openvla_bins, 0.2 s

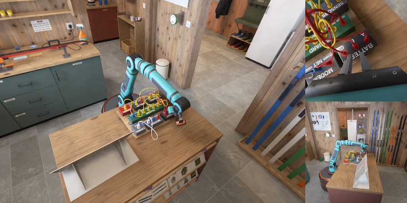R 147 83 1235, -17 28 94, 97 -13 22, 24. Base. Camera 979, 4 -74 -67

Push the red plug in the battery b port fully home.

128 128 130 126 124 123 55 128 128 128
